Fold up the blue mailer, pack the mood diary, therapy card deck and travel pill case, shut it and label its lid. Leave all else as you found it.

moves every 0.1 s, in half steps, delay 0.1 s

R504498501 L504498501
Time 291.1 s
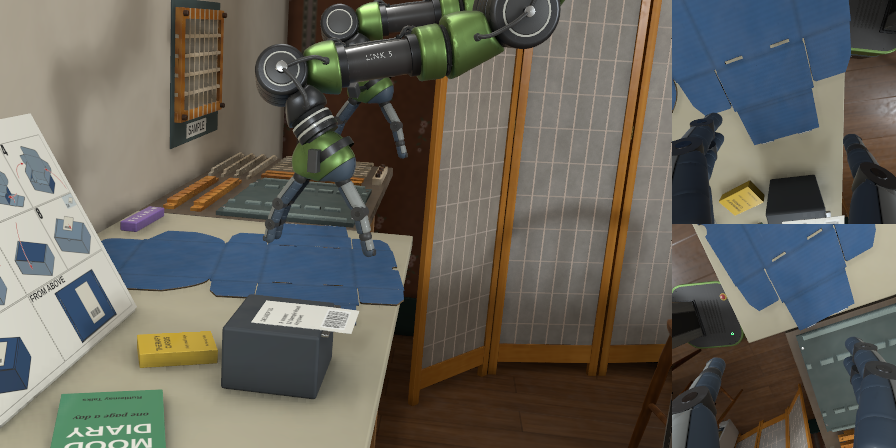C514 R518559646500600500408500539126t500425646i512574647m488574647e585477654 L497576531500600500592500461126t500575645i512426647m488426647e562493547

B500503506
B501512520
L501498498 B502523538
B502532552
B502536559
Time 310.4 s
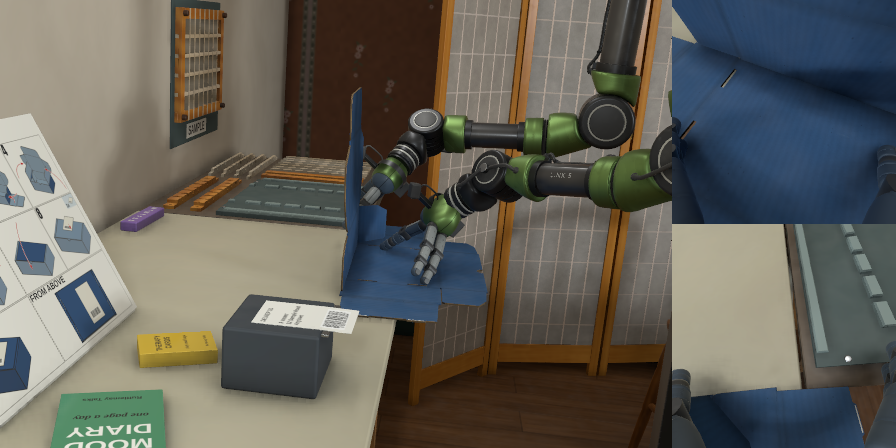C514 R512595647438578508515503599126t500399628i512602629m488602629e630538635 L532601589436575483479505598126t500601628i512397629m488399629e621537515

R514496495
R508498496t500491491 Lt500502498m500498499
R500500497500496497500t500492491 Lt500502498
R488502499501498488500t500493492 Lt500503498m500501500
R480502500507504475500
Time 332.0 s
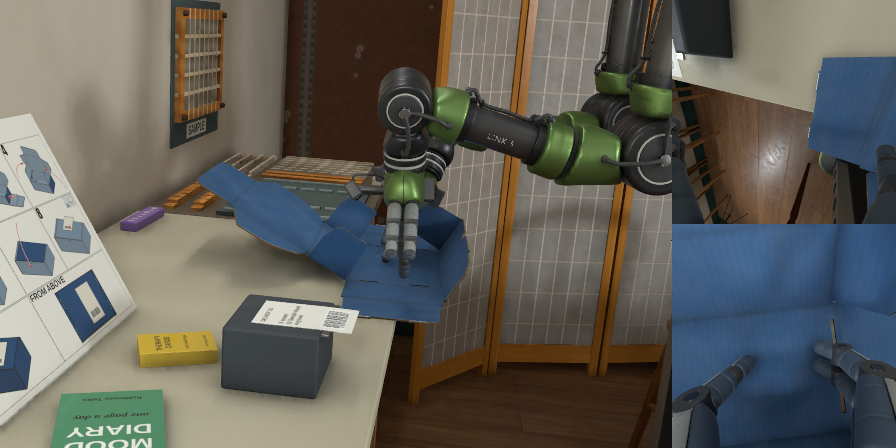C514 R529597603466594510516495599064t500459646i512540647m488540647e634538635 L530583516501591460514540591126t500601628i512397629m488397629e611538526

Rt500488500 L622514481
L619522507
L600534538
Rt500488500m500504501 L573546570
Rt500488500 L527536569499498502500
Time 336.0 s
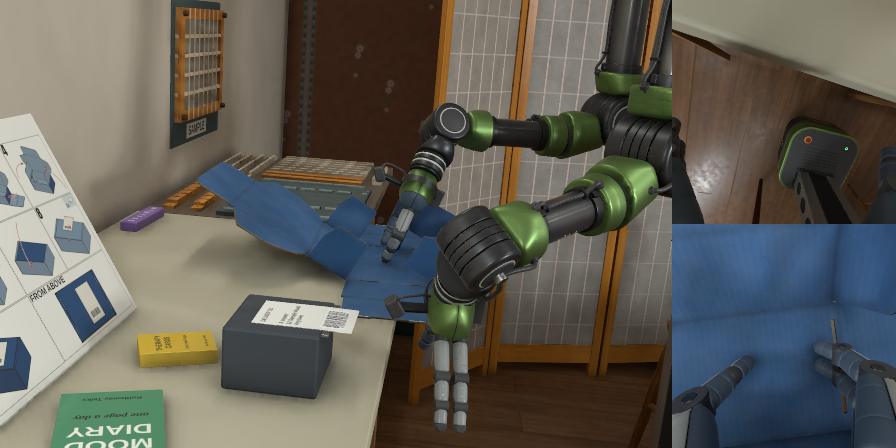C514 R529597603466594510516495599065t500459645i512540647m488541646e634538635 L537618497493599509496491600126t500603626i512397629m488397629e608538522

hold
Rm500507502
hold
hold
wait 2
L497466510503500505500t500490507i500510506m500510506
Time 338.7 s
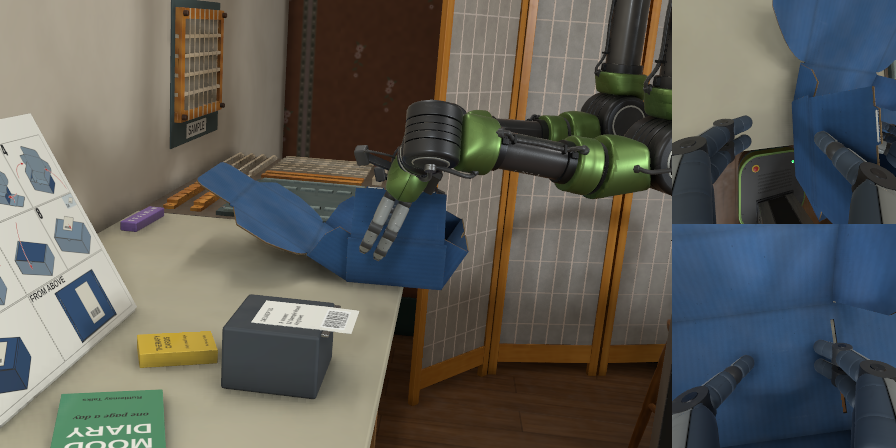C514 R529597603466594510516495599065t500458646i512540647m488541646e634538635 L519576549472587541525465590067t500541646i512458647m488457647e615538526

L496500463499498504500t500502500i500501500m500501500
L497480439490494510500t500510500
L496452431480490515500t500516501
L501432434470486519500t500511500
R503526502 L503426451466484521500
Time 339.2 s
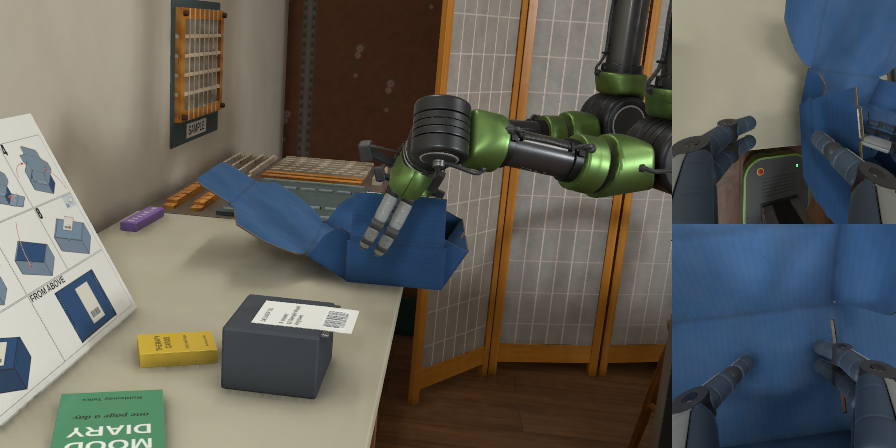C514 R529597603466594510516495599065t500458646i512540647m488541646e634538635 L519572540465587535524472593065t500542645i512460647m488460647e617538527

R503510502502498497500 L507432495465482518500
R504486501 L511442541468482515500t500501500
R506442502501496498500 L515462588473484512500
R508396503498500499500t500497500i500498500m500502500 L518480613479488507500t500499500
R509376507481514498500t500518499i500489499m500487499 L520500627t500497500
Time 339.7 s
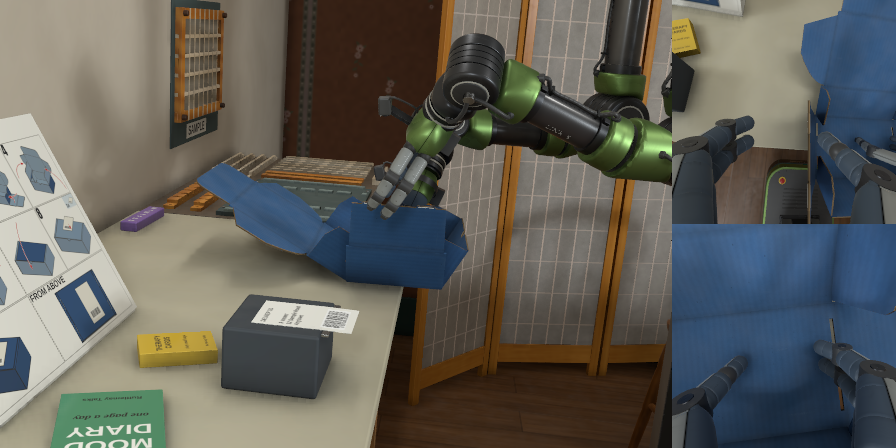C514 R529593603467594510515495599078t500449646i512540647m488547648e635538636 L520560544452587510514497599070t500546645i512460647m488460647e628537526

R511388511462532496500t500534494i500479496m500475496 L520518630496498499500t500496500
R507410521443548488500t500541489i500473493m500469493 L516544625499500494500
R502426530431556484500t500494500i500509501m500504500 L513568617500500490500
R498438542426558475500 L510592597500500487500
R498448552424558471500 L508610577500500484500t500499500
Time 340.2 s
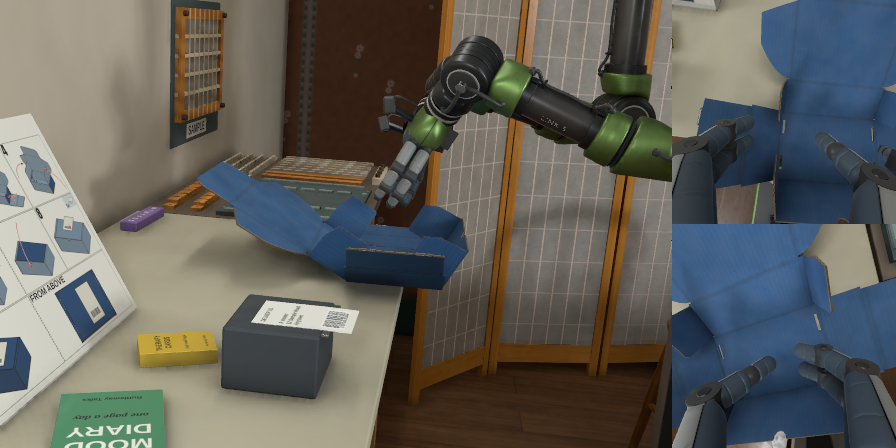C514 R531572606473595486541524588033t500476642i512525645m488527645e638538635 L524567569454589504512501599066t500543645i512460647m488460647e626537521

R496458560424554464500 L507620556499502482500
R495468565425552459500 L505620539498500483500
R487480569426546452500 L511610531493498487500
R478494567425540446500 L516594528489496491500
R467512555425534444500 L515570520
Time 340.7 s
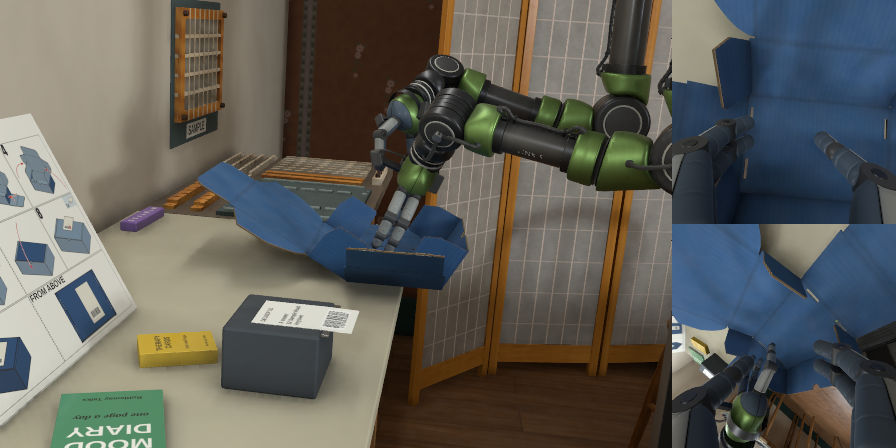C514 R530565617483584448574545549064t500458645i512540647m488540647e635538634 L525588579464593502512502599065t500542645i512460647m488460647e621538522

R458530541426528439500 L510548510494498498500
R451542523427520438500 L503534502
R449550510428514436500 L503526500
R449552503431508438500 L502528497
R450552499434502441500 Lt500502501
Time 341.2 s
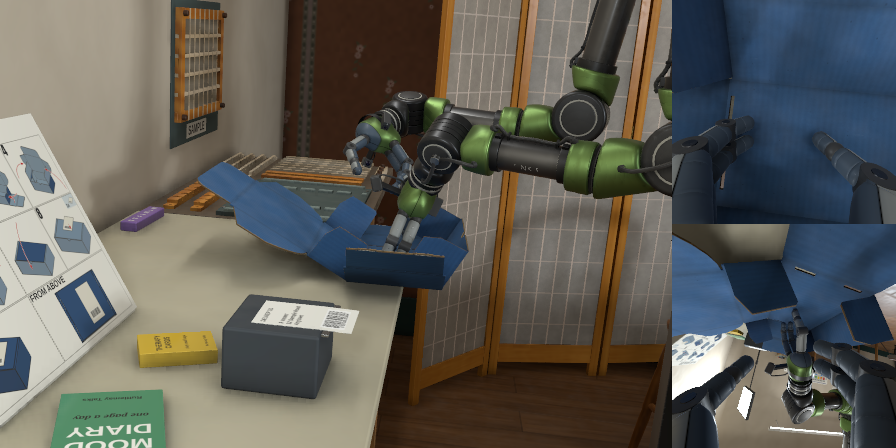C514 R521570624501543410597520511065t500458645i512540647m488540647e613536643 L527597582465594499510505599064t500540644i512460647m488459646e619538523

R461542498450498453500 L502526494
R477526497471498472500 Lt500504502
Lm500502501
Lt500505502
R501500498
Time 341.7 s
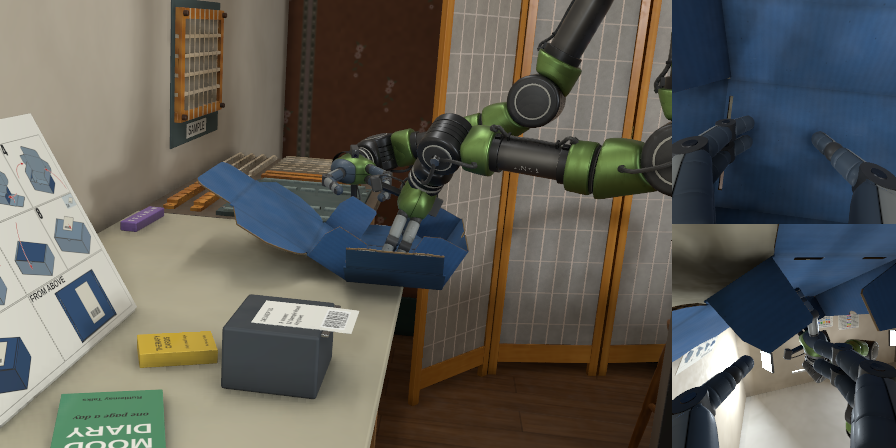C514 R515576624509515402600499509065t500458645i512540647m488540647e600532649 L527597582465594499511505599063t500539645i512460647m488458646e619538523

Lt500506502
Rt500496500i500513500m500513500
Ri500515501m500515501 Lt500506502m500502502
Ri500520499m500520499 Lt500507502
Ri500521497m500521497
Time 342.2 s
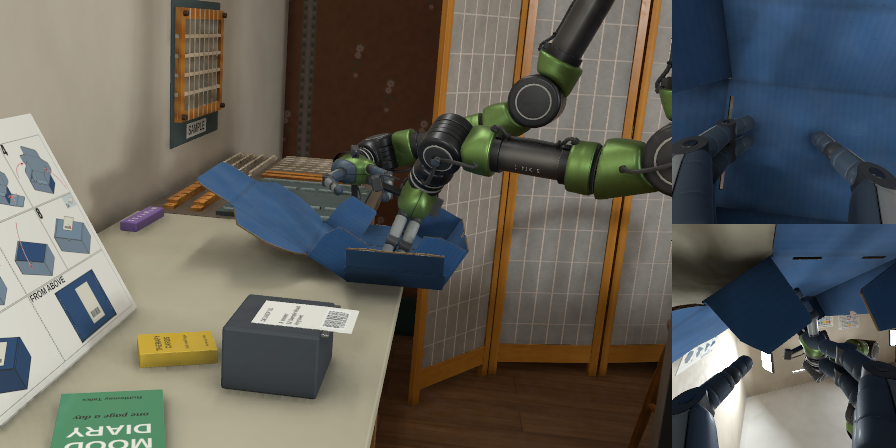C514 R516576624509516402600499509076t500456645i512549647m488549647e600532648 L527597582465594500511504599064t500540646i512460647m488459646e619538523

Ri500519496m500519496 Lt500507501
Ri500515497m500515497
Ri500511497m500511497 Lt500508501
Ri500509498m500509498
Ri500508498m500509498 Lt500508500
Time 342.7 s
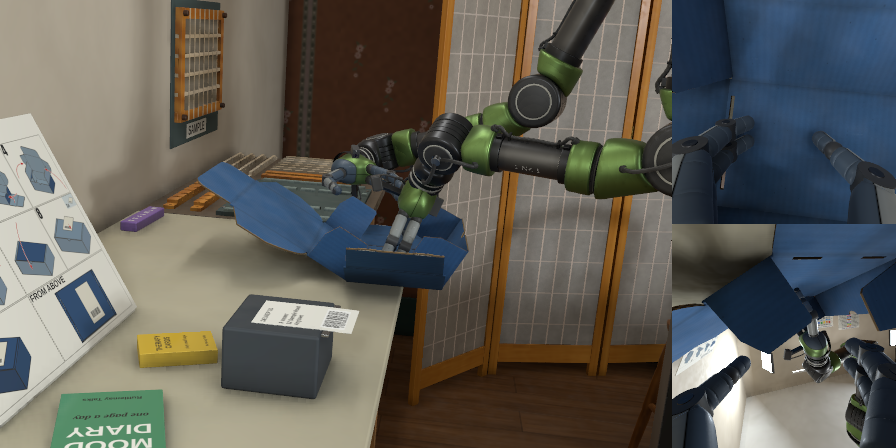C514 R516576624509516402600499509102t500454645i512574644m488574644e600532648 L527597582465594499511505599064t500540646i512460647m488460647e619538523

Ri500507498m500508498
Ri500507497m500508497
Ri500507497m500508496 Lt500508500
Ri500507497m500508496
Ri500505498 Lt500509501m500500501
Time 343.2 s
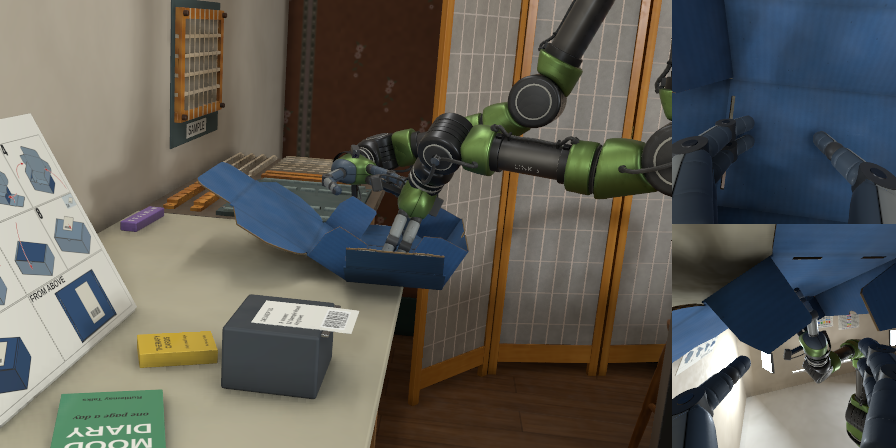C514 R516576624509516402600499509115t500454645i512586640m488588639e600532648 L527597582465594499510505599064t500541645i512460647m488460647e619538523

Ri500504498
R493508502500500490500
R485522506502500478500
R485532506503500474500i500501500 Lm500499500
R495538503
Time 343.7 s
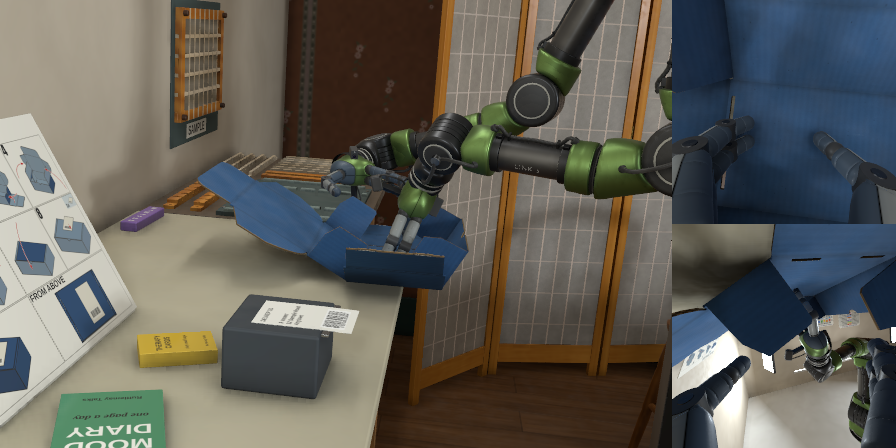C514 R514578624510515402599492509120t500454645i512591637m488592637e597530650 L527597582465594499510505599064t500541645i512460647m488460647e619538523

R510528500 Lt500510501
R524512499497500498500
R532496498496502499500
R535490497493502499500 Lm500499501
R538490497491502498500t500501501
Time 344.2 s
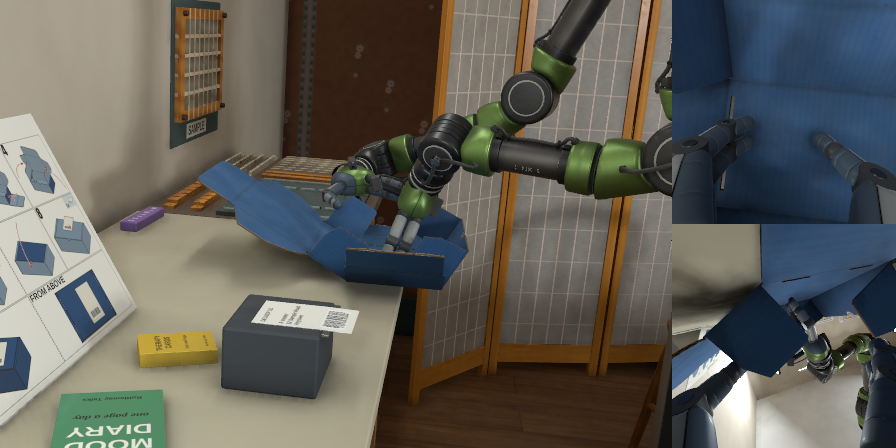C514 R518581624510514401599486508121t500454645i512592638m488592637e600532649 L527597582465594499511505599064t500541645i512460647m488460646e619538523

R538492497491500498500t500503501 Lt500511501
R538494497493500499500t500504501
R539496495496500499500t500506501 Lm500498501
R539500495t500505500
R539504495 Lm500498502
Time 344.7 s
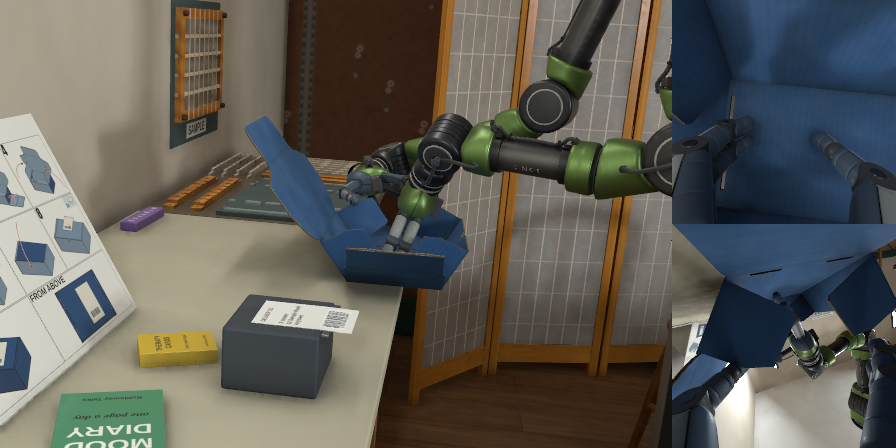C514 R525579623509509401599487508119t500456646i512592638m488592637e608535646 L527597582465594499511505599064t500541645i512460647m488460646e619538523

R539506495t500502499
R538510497t500499498 Lt500511501
R533510493500506500500t500496498 Lt500511501
R527510491500516500500t500493498 Lm500497501
R518510486498528499500t500493499
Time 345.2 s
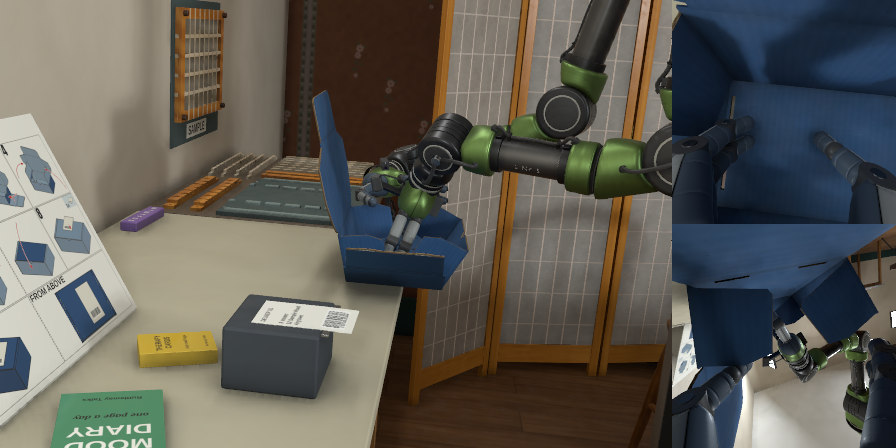C514 R533580622508509401599488506120t500455644i512592638m488592637e617537642 L527597582465594499510505599064t500541645i512460647m488460647e619538523

R511508486498534499500t500494501 Lt500512501
R504508488498530499500t500498503 Lm500496501
R501506493t500503504
Rt500509504
Rt500513502
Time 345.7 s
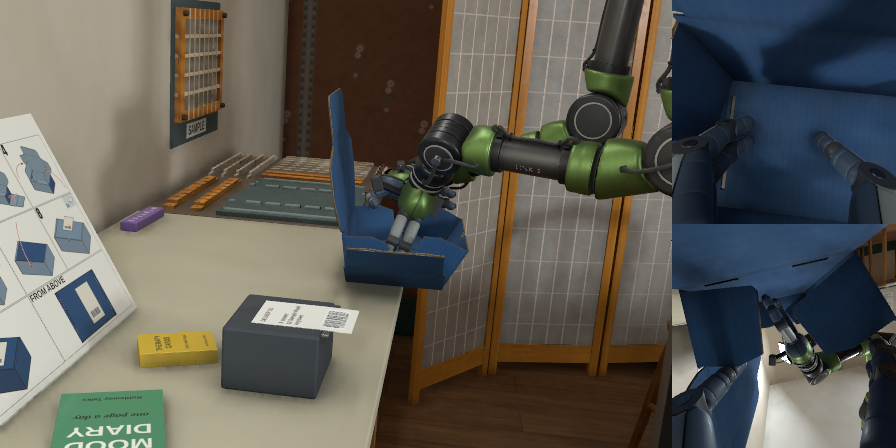C514 R535580620489509401599489488124t500451647i512592638m488592637e627538637 L527597581465594499510505599064t500541646i512460647m488461647e619538523

Rt500513500 Lm500495501
Rt500510499
R500504500500500497500t500508499i500496502m500496503
Ri500483509m500483509
Ri500486507m500484508 Lt500513500
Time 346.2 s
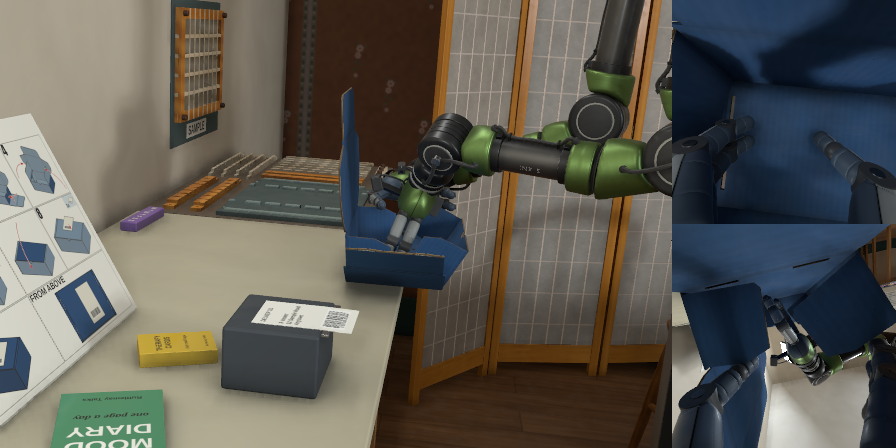C514 R534580620489509401599488488110t500464647i512591638m488592637e627538637 L527597582465594499511505599064t500541646i512460647m488460647e619538523

Ri500475510m500477510 Lm500494501
Ri500475509m500480507
Ri500475507m500482505
Ri500474505m500487502
Ri500475503m500491500
